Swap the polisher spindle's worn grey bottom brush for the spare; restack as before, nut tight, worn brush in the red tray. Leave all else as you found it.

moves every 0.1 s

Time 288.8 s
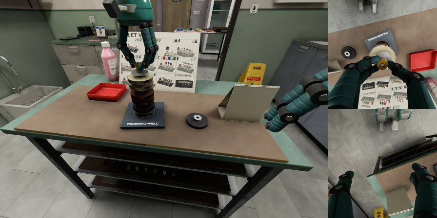C537 R551528271500600500412500548126t500425646i512574647m488574647e608454227 L480527335500600500405500531014t500518645i512487646m488486646e408458316

L500499501500441499500t500484493i500512495m500512495e501497500
L500499501500442500500t500483493i500513495m500513495
L500499500500442500500t500482492i500514494
L500499500501441500500
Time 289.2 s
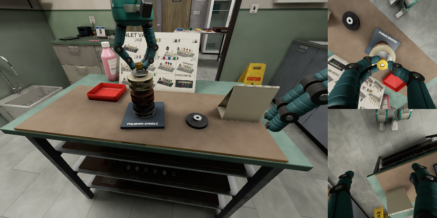C537 R551528271500600500412500548126t500425646i512574647m488574647e608454227 L480527335500600499416500446014t500518645i512487646m488486646e408458316

L500499501501441500500t500484493i500512495m500512495e501497500
L500499501500442500500t500483493i500513495m500513495
L500499500500442500500t500482492i500514494m500514494
L500499500501442500500
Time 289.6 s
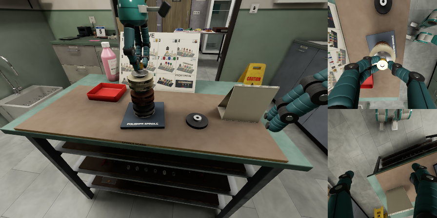C537 R551528271500600500412500548126t500425646i512574647m488574647e608454227 L480527336500600499488499401014t500518645i512487646m488486646e408458316

L500499500501441500500t500487495i500510496m500510496e500497500
L500499500500442499500
L500499500500442499500i500509496
L500499500500441500500
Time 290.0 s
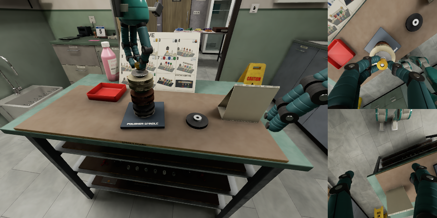C537 R551528271500600499412500548126t500425646i512574647m488574647e608454227 L480527336501600500569499428015t500518645i512487646m488486646e408457316

L500499500500442500500e501497500
L500499500501446500500
L500499500501466500500
L500499500500488500500
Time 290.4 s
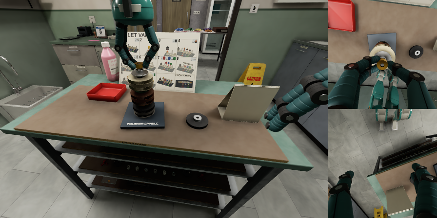C537 R551528271500600500412500548126t500425646i512574647m488574647e608454227 L480527336500600500600500492015t500518645i512487646m488486646e408457316

hold
hold
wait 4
Lt500494497i500505498m500505498
L500498500500502500500t500501500i500501500m500501500
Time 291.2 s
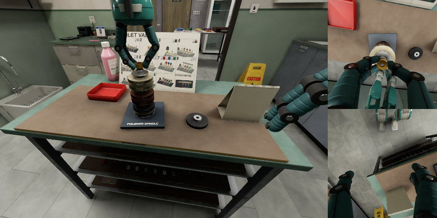C537 R551528271500600499412500548126t500425646i512574647m488574647e608454227 L480527336500600500600500493015t500518645i512487646m488486647e408457316

L500498500500505500500t500502500i500498500m500499500
L501499500500511500500t500502500i500497500m500497500
L501499500500529500500t500503500i500496500m500496500
L500500500500548500500t500507500i500490499m500490499
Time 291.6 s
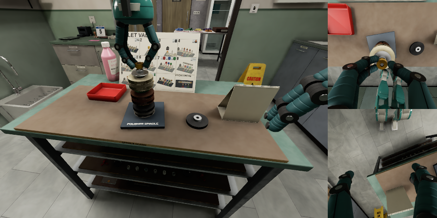C537 R551528271500600500412500548126t500425646i512574647m488574647e608454227 L480526336500600500596500470021t500521645i512483647m488483647e408457316

L499501500500556501500t500505500e500499500
L499501500500557501500i500493500m500494500
L500500500499557500500
L500500499499557500500
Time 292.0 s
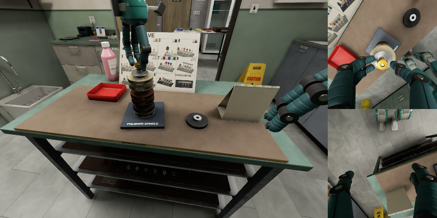C537 R551528271500600499412500548126t500425646i512574647m488574647e608454227 L480526336500600500540500408034t500526645i512475646m488475647e408457316

L500500500500558500500e500499500
L500500500500558500500
L500499500500558500500
L500500500500558501500
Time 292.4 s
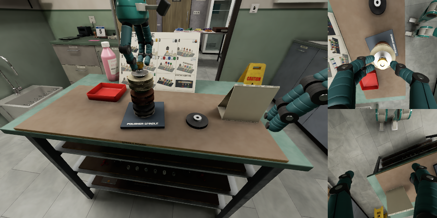C537 R551528271500600499412500548126t500425646i512574647m488574647e608454227 L480526336500600500454500411034t500526645i512475647m488475647e408458316

L500500500500557501500e501499500
L500500500499558500500
L500499500499558500500
L500501500499557500500
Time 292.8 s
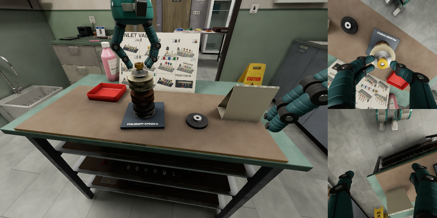C537 R551528271500600499412500548126t500425646i512574647m488574647e608455227 L480526336500600500402500478034t500526645i512475647m488475647e408458316

L501500500500557500500e501499500
L500500500500558500500
L500499500500558500500
L500501500500558501500
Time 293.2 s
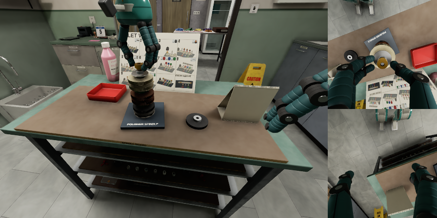C537 R551528271500600499412500548126t500425646i512574647m488574647e608455227 L480527336500600500421501561034t500526645i512475647m488475647e408459316

L500500500500557501500e501499501
L500500500500557500500
L500500500499558500500
L500499500499558500500
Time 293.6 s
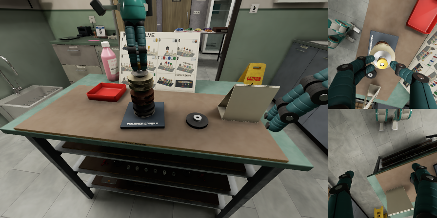C537 R551528271500600500412500548126t500425646i512574647m488574647e608454227 L480526336500600500496500600034t500526645i512475647m488475647e408459316

L500500500500558500500e499498499
L500500500500558500500
L500499500500557500500
L500501499500554500500
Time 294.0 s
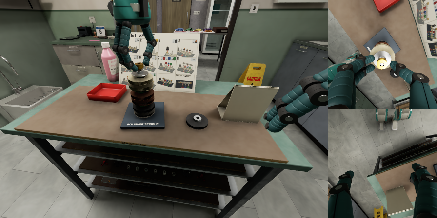C537 R551528271500600499412500548126t500425646i512574647m488574647e608455227 L480526336500600500574500567034t500526645i512475647m488475647e408459316

L500500500500533500500
L500500500500512500500
L500500500
hold
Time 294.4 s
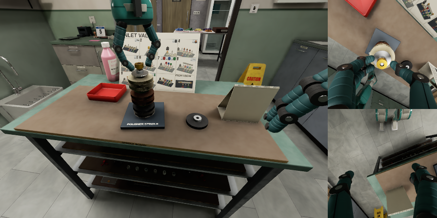C537 R551528271500600499412500548126t500425646i512574647m488574647e608455227 L480526336501600500591500542034t500526645i512475647m488475647e407460316

hold
hold
L500501500
hold
L500501500
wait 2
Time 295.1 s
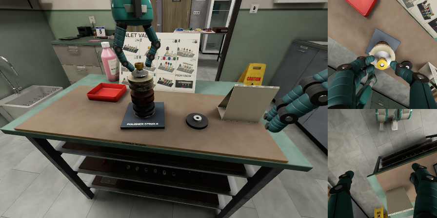C537 R551528271500600499412500548126t500425646i512574647m488574647e608455227 L480527336501600500591500542034t500526645i512475647m488475647e407460316

hold
Lt500496500i500505500m500505500
L500500500500499500500
Lt500496500i500505500m500505500
L500500500500498500500t500496500i500505500m500505500
L500500500500494500500t500496500i500505500m500505500
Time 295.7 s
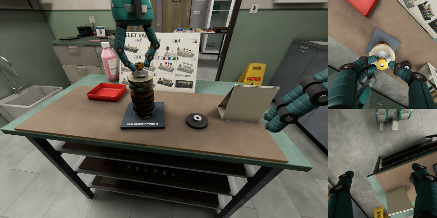C537 R551528271500600499412500548126t500425646i512574647m488574647e608455227 L480527336501600500590500544025t500522645i512480647m488480647e407460316

L500500500500487500500t500496500i500505500m500505500
L500500500500470500500t500496500i500505500m500505500e501496500
L500500500500452500500t500501500i500505500m500505500
L500499500500445500500i500500499m500503500
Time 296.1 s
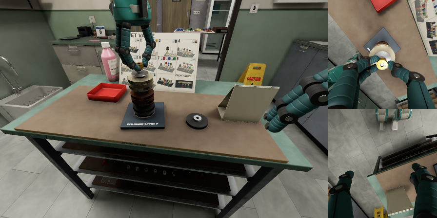C537 R551528271500600500412500548126t500425646i512574647m488574647e608455227 L480527336500600500562500579018t500519646i512485647m488484647e408459316

L500500500500444500500t500493498i500505498m500506498
L500500500500443500500t500485494i500509496m500510495
L500500500501443500500t500480492i500513495m500514494e501497500
L501500500501443500500t500484494i500510496m500511495
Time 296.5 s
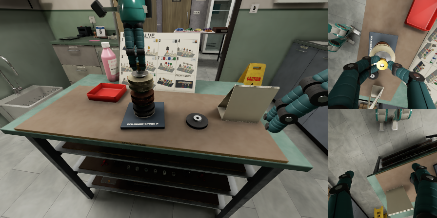C537 R551528271500600499412500548126t500425646i512574647m488574647e608455227 L480527336500600500481500598015t500518645i512486646m488486646e408459316

L501499500500443500500m500512495
L501499500500443499500t500484493i500511496
L501499500501443499500t500482492i500512495m500514494e500497500
L501499500501443500500
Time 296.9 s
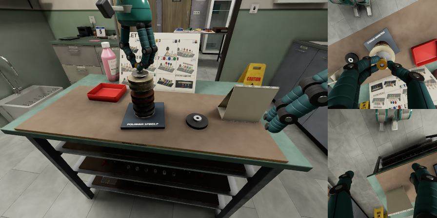C537 R551528271500600499412500548126t500425646i512574647m488574647e608455227 L480527335500600500413500549014t500518645i512487646m488486646e408459316

L501499501500443500500
L501499501500443499500
L501499501501443499500e500497500
L501499501501443500500
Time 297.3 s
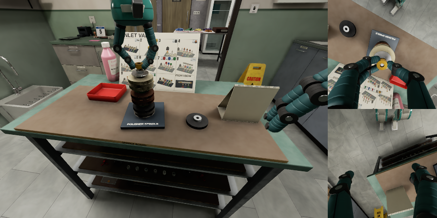C537 R551528271500600500412500548126t500425646i512574647m488574647e608455227 L480527335500600500406500466014t500518645i512487646m488486646e408458316

L501499501500443500500
L500499501500443499500
L500499501501443499500e500497500
L500499501501442500500
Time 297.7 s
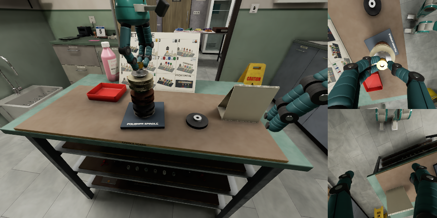C537 R551528271500600500412500548126t500425646i512574647m488574647e608454227 L480526335500600500465500406014t500518645i512487646m488486646e408458316

L500499501500443500500
L500499501500443500500
L500499501501443500500e502497500
L500499501501442500500
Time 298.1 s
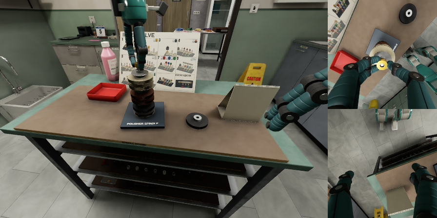C537 R551527271500600500412500548126t500425646i512574647m488574647e608454227 L480526335500600500548500412014t500518645i512487646m488486646e408457316

L499499500500442500500
L499500500500443500500
L499499500500447500500
L500498500500467500500e500496500
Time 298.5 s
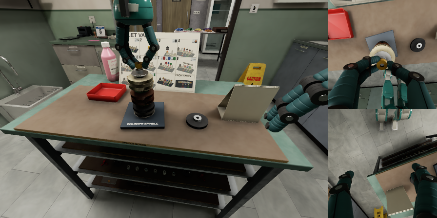C537 R551528271500600499412500548126t500425646i512574647m488574647e608454227 L480526336500600500598500478014t500518645i512487646m488486646e408458316

L500497500500489500500
hold
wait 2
L500500500
hold
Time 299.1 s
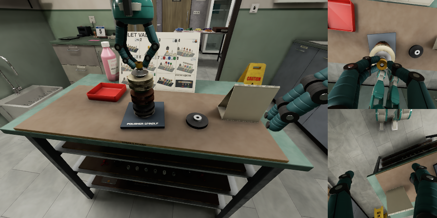C537 R551527271500600500412500548126t500425646i512574647m488574647e608454227 L480526336500600500599500488014t500517645i512487646m488486646e408456316

hold
hold
L500498500t500484493i500509497m500513495
L500497500500501500500t500493498i500504499m500505498
L500497500500504500500t500501500i500499500m500499500
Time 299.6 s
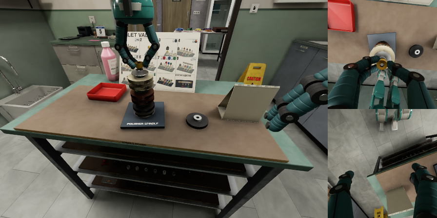C537 R551528271500600499412500548126t500425646i512574647m488574647e608454227 L480526336500600499599500486015t500518645i512486646m488485647e408456316

L500497500500511500500t500502500i500498500m500498500
L500498500500529500500t500503500i500497500m500497500
L500500500500547500500t500503499i500497499m500497499
L500502499500555500500t500507500i500492500m500491500
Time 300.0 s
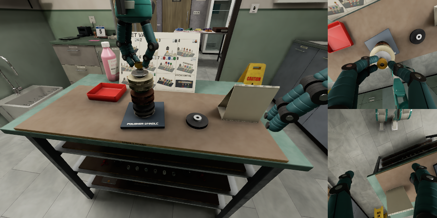C537 R551528271500600499412500548126t500425646i512574647m488574647e608454227 L480525336500600500579500439022t500522645i512483646m488482646e408457316

L499502499500556500500t500505500i500492500m500493500e500499500
L500501500500557500500
L500500500500557501500m500498500
L500501500500556501500
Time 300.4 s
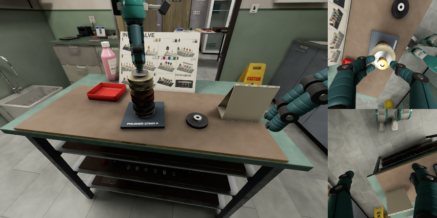C537 R551528271500600499412500548126t500425646i512574647m488574647e608454227 L480526336500600500505500400033t500526645i512476646m488475647e408457316

L500501500499553500500
L500500500499532500500
L500500500500511500500
hold
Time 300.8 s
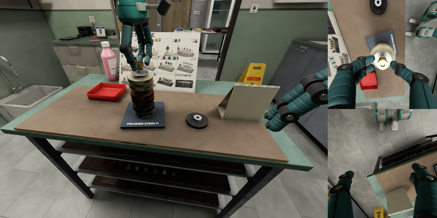C537 R551528271500600499412500548126t500425646i512574647m488574647e608454227 L480526336500600500466500406033t500526645i512476646m488475647e408458316

hold
Lt500496500i500503500m500504500
L500500500500499500500i500504500m500505500
Lt500496500m500505500
L500500500500498500500t500496500i500504500m500505500
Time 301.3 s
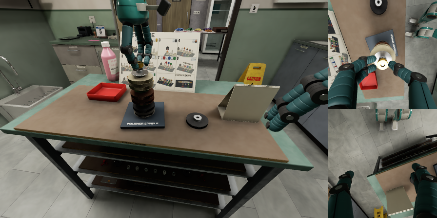C537 R551528271500600499412500548126t500425646i512574647m488574647e608454227 L480526336500600500467500406026t500522645i512479646m488480647e408458316

L500500500500494500500t500496500i500504500m500505500
L500500500500487500500t500496500i500504500m500505500e500496500
L500500500500471500500t500501500i500504500m500505500
L500499501501455500500i500504500m500505500
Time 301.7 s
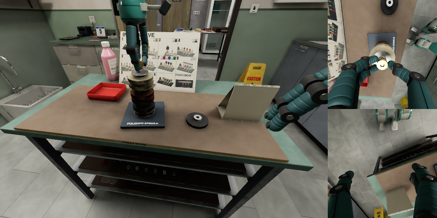C537 R551527271500600499412500548126t500425646i512574647m488574647e608454227 L480526336500600500500500400020t500521646i512483646m488484647e408457316

L500499501501448500500i500504501m500502500
L500500500500446499500i500504501m500500499
L500500499500446499500i500504500e499497499
L500500499500447500500t500497499i500502499m500504499
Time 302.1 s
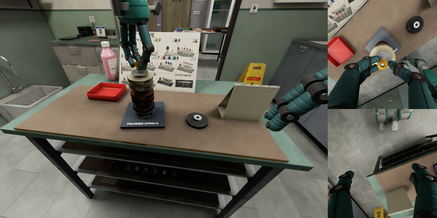C537 R551527271500600500412500548126t500425646i512574647m488574647e608454227 L480526336501600500572500431019t500522645i512487647m488484647e408457316

L500500500500446500500t500489497i500507497m500510497
L500501499500449500500t500483493i500512494m500516494
L500499499500468500500t500482493i500513494m500517494
L500497499i500513495
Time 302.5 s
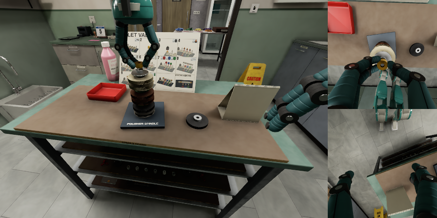C537 R551528271500600499412500548126t500425646i512574647m488574647e608454227 L480526336500600500599500483014t500519645i512488646m488486646e408457316

Li500513495
L501497499500500500500
Lm500516493
L501498499
L500500499500500500500
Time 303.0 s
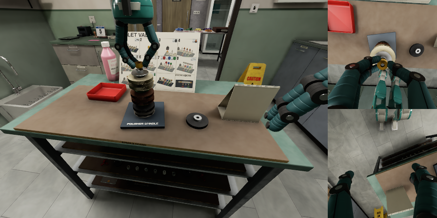C537 R551528271500600499412500548126t500425646i512574647m488574647e608454227 L480526336500600499599500484014t500519645i512489646m488487647e408457316

hold
hold
hold
L500500500500500500500
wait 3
Li500511495
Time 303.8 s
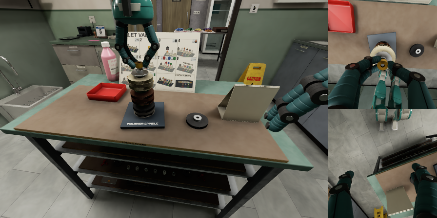C537 R551528271500600499412500548126t500425646i512574647m488574647e608454227 L480526336500600499599500484014t500519645i512489646m488487647e408457316

L500498499500501500500t500492497i500505498m500508497
L501497499500503500500t500501500i500499500m500500501
L501498499500506500500t500502500i500499500m500498500
L501498499500511499500t500503500i500498500m500497500
